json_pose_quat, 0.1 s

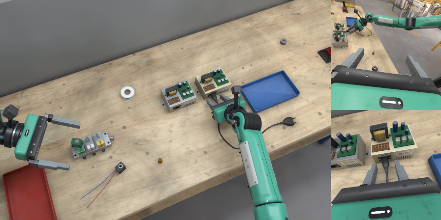R 890 26 30, 58 56 -59, 70 -71 2, 45. L 481 336 253, 27 -91 -30, -95 -31 8, 110. Camera 319 7 978, 43 17 -89, 37 -93 1
{"right": {"position": [0.890, 0.026, 0.030], "rotation": [0.165, -0.823, -0.344, -0.420], "gripper": 0.045}, "left": {"position": [0.481, 0.336, 0.253], "rotation": [0.373, 0.665, -0.456, 0.459], "gripper": 0.110}}

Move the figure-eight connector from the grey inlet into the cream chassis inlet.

{"right": {"position": [0.875, 0.011, 0.049]}, "left": {"position": [0.480, 0.335, 0.253], "rotation": [0.373, 0.665, -0.457, 0.459]}}
